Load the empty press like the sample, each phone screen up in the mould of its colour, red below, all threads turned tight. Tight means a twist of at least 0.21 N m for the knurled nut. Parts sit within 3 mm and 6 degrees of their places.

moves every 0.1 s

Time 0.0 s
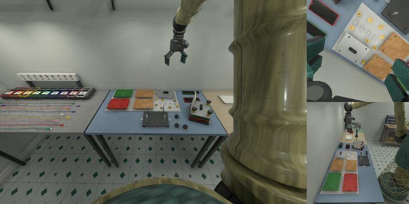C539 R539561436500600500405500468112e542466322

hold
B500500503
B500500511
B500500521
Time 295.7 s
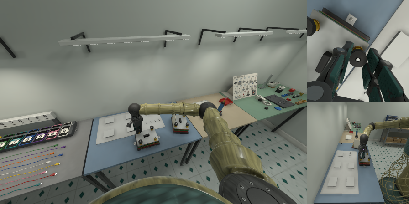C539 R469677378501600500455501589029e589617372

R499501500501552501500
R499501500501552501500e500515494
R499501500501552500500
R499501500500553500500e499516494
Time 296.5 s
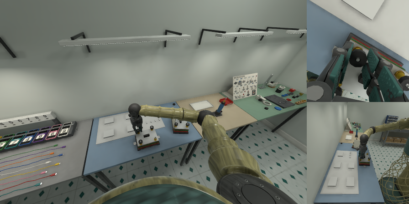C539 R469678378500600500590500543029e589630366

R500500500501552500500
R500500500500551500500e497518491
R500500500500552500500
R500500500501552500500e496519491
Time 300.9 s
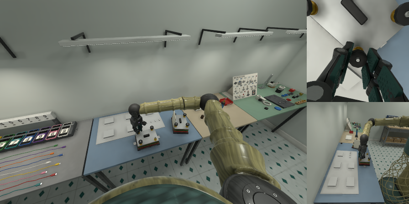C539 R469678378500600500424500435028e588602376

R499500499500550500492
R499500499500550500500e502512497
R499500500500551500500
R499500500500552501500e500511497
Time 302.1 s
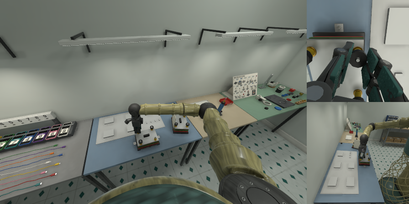C539 R469678378500600500509500600027e589617371

R499499500500552500500
R499499500500552501500e500515494
R500499500501552500500
R500499500500551500500e499516494
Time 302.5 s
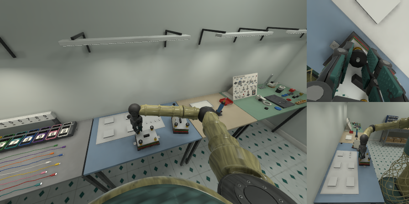C539 R469678378501600500578500563027e589624369

R500499500500551501500
R500499500501552500500e499516493
R500499500501553500500
R500499500500552500500e498517492
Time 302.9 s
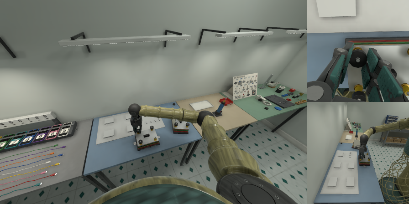C539 R469678378500600500599500488027e588631366

R500499500500552500500
R500499500500552500500e497518492
R500499500501552500500
R500499500501544500500
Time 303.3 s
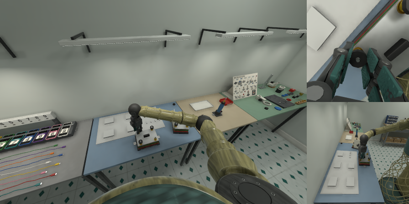C539 R469678378501600500561500421027e587639362

R500499500500523500500e499509495
R500499500500506500500
hold
hold
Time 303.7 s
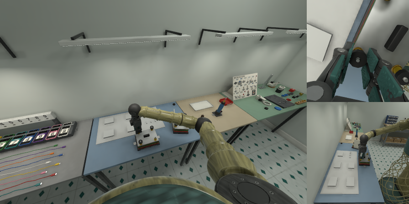C539 R469678378501600500543499410027e586641361

R500500500500500500511
R500500500500496500500
R500500500500478500500
R500500499500458500500e504486507
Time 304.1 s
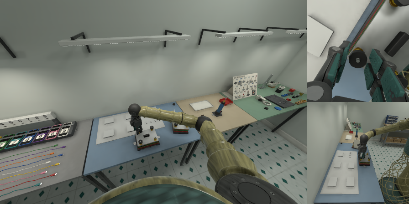C539 R469678378501600500563500422039e587639362

R500500499500449500500
R500500499500448500500e504483508
R499499500500448500500
R499500500500448500500e503484507
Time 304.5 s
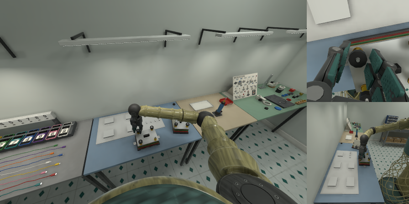C539 R469678378501600500600500492038e588631366

R500499500500449500500
R500499500499449500500e502485506
R500499500499448500500
R500501500500448500500e502487505
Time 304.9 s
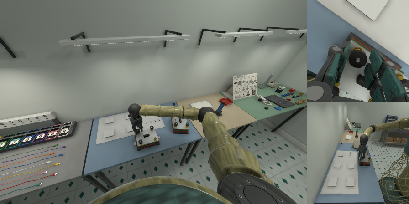C539 R469678378500600500576500565038e589624369

R500499500500448500500
R500499499500448500500e500486505
R499499500500449500500
R499500499500448500500e500488504
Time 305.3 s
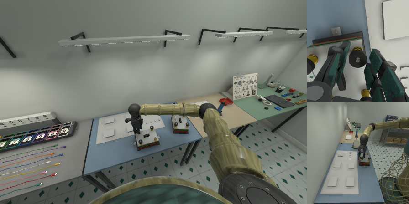C539 R469678378500600500507500600038e589618371

R500500500500448500500
R500500500500448500500e499488504
R499499500500449500500
R500499499500448499500e499488504
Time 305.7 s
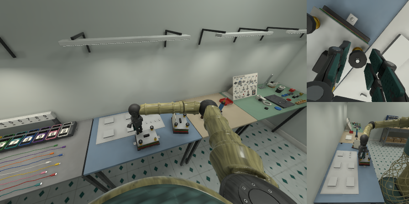C539 R469678378500600500433500574038e589612373

R500499500500448500500e498490503
R499500500500448500500
R500500500500449500500e499489503
R500499500500449500500
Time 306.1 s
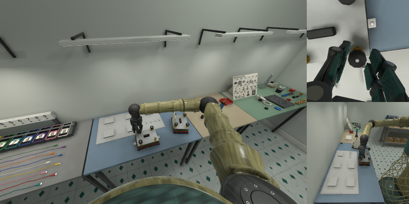C539 R469679378500600500400500504038e589607374

R500499500500450499500e499490503
R500499500500451499500
R499500499500451500500e499492502
R499500500500451500500
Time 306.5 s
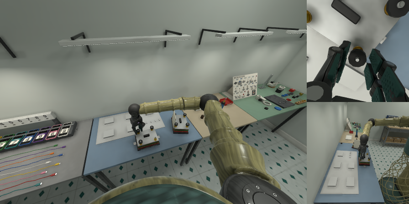C539 R469678378500600500425500434038e588603376

R500500500500451500500e499492502
R500499500500470500484
R500500499500509500500
R500500500500539500500e501508498
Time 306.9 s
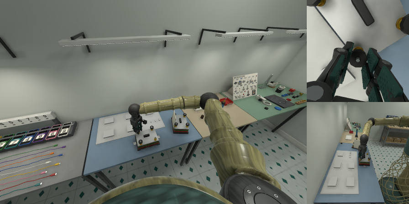C539 R469678378500600500437500423027e588600376

R500500499500549500500
R500500499500550500500e501512497
R500500499500550500492
R499500499500549501500e501511497
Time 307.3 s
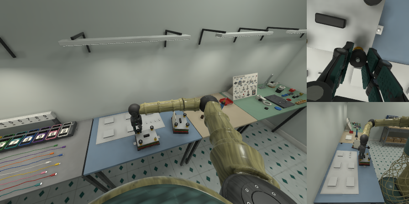C539 R469678378501600500401501488027e588605375

R499500499500550501500
R499500499500551501500e502513496
R499500499500552501500
R499500499500553501500e502513496
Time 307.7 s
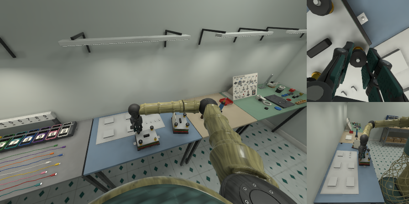C539 R469678378501600500421501561027e588610374

R499500499500553501500
R499500499500552501500e502514495
R499500500500551501500
R499499500500552501500e502514495
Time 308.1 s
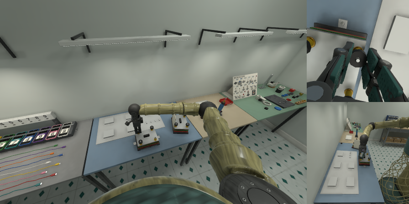C539 R469679378501600500489500599027e589615372

R499499500501553501500
R499499500501552501500e501516494
R499499500501552501500
R499499500501552500500e499514495
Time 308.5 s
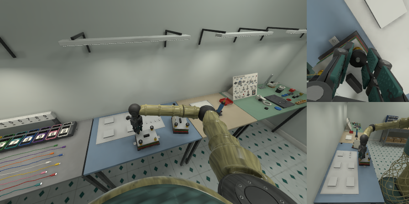C539 R469678378500600500564500577027e589621370

R499499500500551500500
R499499500500552500500e499516494
R500499500501552500500
R500499500501552500500e499516493
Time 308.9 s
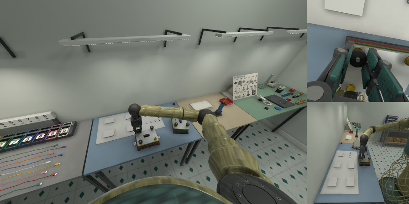C539 R469678378500600500600500509027e589628367

R500499500500552500500
R500499500500553500500e498517492
R500499500501552500500
R500499500501551500500e497518492
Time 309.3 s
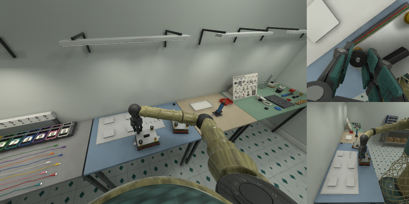C539 R469679378501600500576499435027e588635364

R500499500500550500500
R500499500500534500500
R500499500500513500500
hold
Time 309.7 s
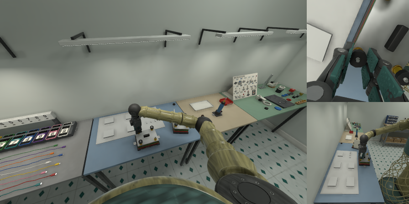C539 R469678378501600500543499410027e587640362

hold
R501500500501500500511
R501500500501496500500
R500500500500477500500e502495502
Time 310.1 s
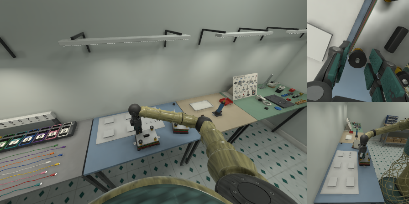C539 R469678378500600500550500413038e587640362

R499500500500458500500
R499500499500450500500e504483508
R500500499500448500500
R500500499500448500500e502483508
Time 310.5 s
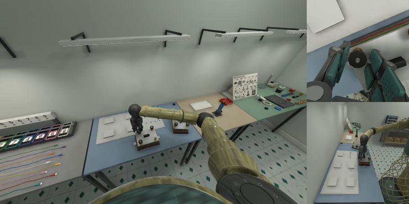C539 R469679378500600501596500471038e588633365

R499499500499448500500
R500499500500448499500e501486506
R500499500500448500500
R500500500500448500500e502485506
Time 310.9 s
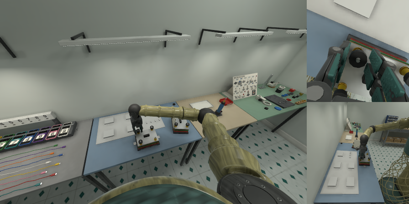C539 R469679378500600500587500549038e589626368

R500500500500448500500
R499499499500449500500e500487505
R499499500500449500500
R500500499500448499500e500486505
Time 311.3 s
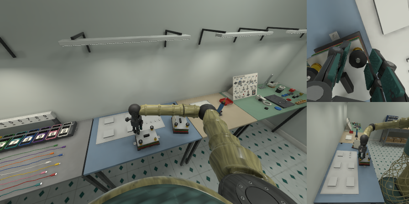C539 R469679378500600501527499596038e589619371

R500499500500448500500e500488504
R499500500499448500500
R500500500500448499500e500488504
R500499500500448500500
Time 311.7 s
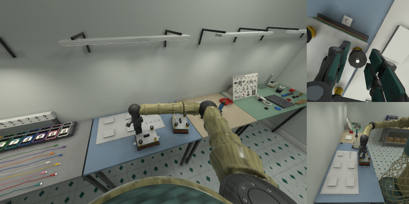C539 R469679378500600500449500586038e589614372

R500499500500448500500e501489503
R500499500500448500500
R499500499500449500500e497488504
R499499500500448499500e498488504
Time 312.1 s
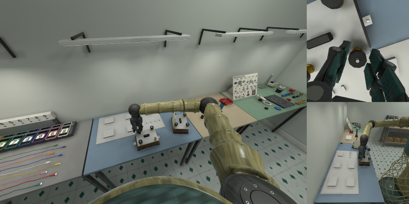C539 R469679378500600500403500524038e589608374

R500500500500449499500
R500500500500450500500e499491502
R500499500500450500500
R500499500500451500500e499492502
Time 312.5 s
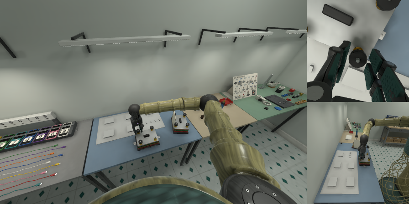C539 R469679378500600500414500449038e588603375

R499499500500451500500
R500500499500451500500e498492502
R500499500500470500484
R500501499500509500500
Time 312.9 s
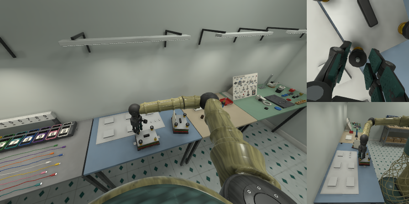C539 R469678378500600500450500414029e588600376

R500500500500539500500e499506499
R500500500500549500500e501512497
R500500499500550500500
R500500499500550500500e502511497
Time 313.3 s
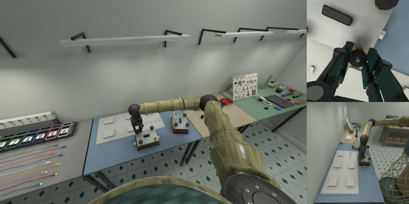C539 R469679378500600500405501469028e588604375

R499500499500550500490
R499500499500551501500e501511497
R499500499500552501500
R500500499500552501500e502513496
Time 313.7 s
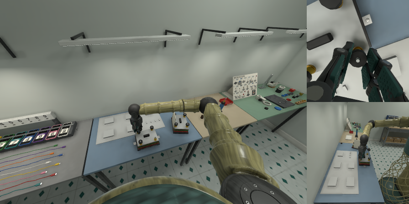C539 R469679378501600500411500545027e589608374

R500500499500551501500
R499500500500552501500e502515495
R499500500500552501500
R499500500500552501500e503514495
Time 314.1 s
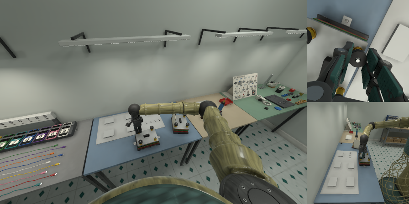C539 R469679378501600500470500595027e589614373

R499500500500552501500
R499500500500552501500e501513495
R499500500500552501500
R499500500501552501500e501515494
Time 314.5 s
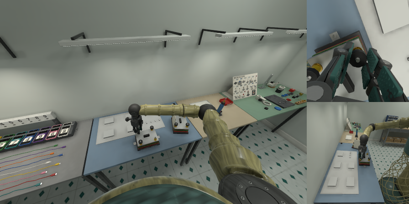C539 R469679378500600500547500588027e589619371

R499500500501552500500
R499500500500551500500e499516494
R500500500500552500500
R500500500501553500500e499516494
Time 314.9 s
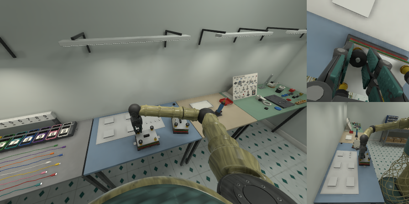C539 R469679378501600500596500528027e589626368

R500500500501552500500
R500500500500552500500e498517493
R500500500500552500500
R500500500500552500500e498518491
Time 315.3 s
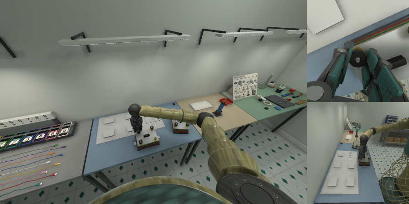C539 R469679378501600500587499451027e588633365

R500500500501552500500
R500500500501550500500e497518491
R500499500500534500500
R500499500500513501500
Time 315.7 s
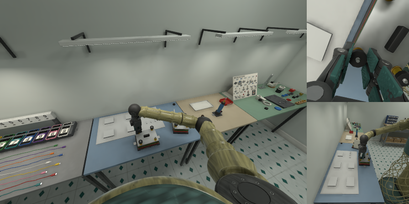C539 R469679378501600500544499410027e587640362

hold
hold
R500500500501500500511
hold
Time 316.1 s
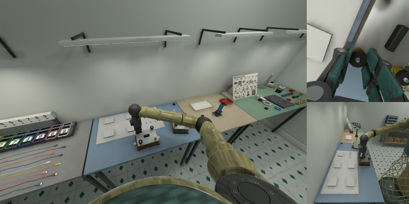C539 R469679378500600500543500410032e587640362

hold
hold
R500500500500491500500
R500500500500470500500e502490505
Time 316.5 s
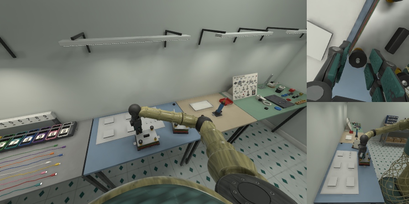C539 R469679378500600500554500416039e587640362

R500499500500454500500
R500500499500448500500e504483508
R499499500500447500500
R499500499500448500500e500483508
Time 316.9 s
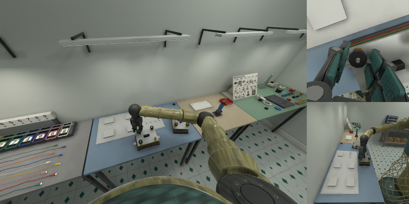C539 R469679378500600500598500479039e588632366

R500499500500448499500
R500499500500448500500e502486506
R500499500499449500500
R500500499500450500500e501487505
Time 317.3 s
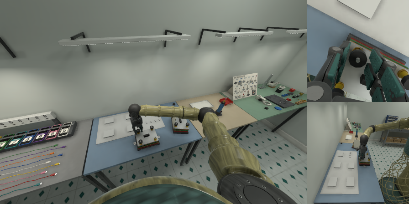C539 R469678378500600500584500555039e589625369

R499499500500450500500
R500500499500450500500e500488504
R500499500500450500500
R500500500500449500500e500488504
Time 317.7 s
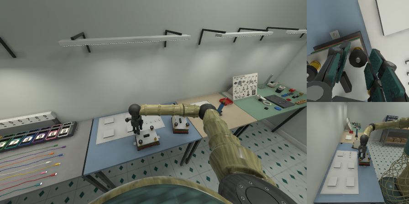C539 R469679378500600500522500598039e589619371

R499500500500450500500
R500500499500451499500e499489504
R500499500500450500500
R500500500500449500500e499488504
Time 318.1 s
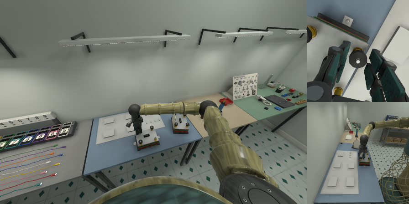C539 R469679378500600500448500585039e589613373

R500499500500449500500
R499500499500450499500e499491503
R499499500500450499500
R500500500500450500500e499489503
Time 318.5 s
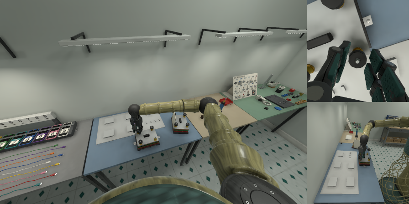C539 R469679378500600500403500524039e588608374

R500499500500450500500
R500500499500462500500e499493502
R499499500500482500500
hold
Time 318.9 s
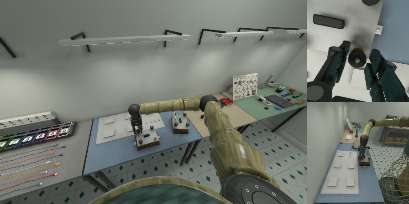C539 R469678378500600500402500480039e588605375

hold
R500500500500500500500
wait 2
R500500500500522500480
R500500500500544500500e501510497
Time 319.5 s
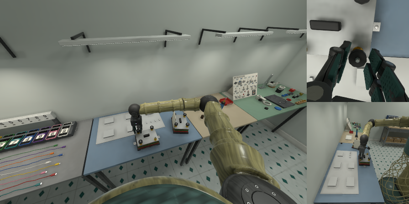C539 R469679378500600500400500503029e588605375

R500500500500552500500
R499500500500552500500e500512497
R499500500500552500500
R499500500500552501500e501513496
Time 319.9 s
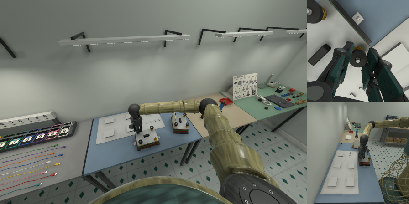C539 R469679378501600500433500574027e589610374

R499500500500551501500
R499500500500552501500e501514495
R499500500500552501500
R499500500500551501500e501514495
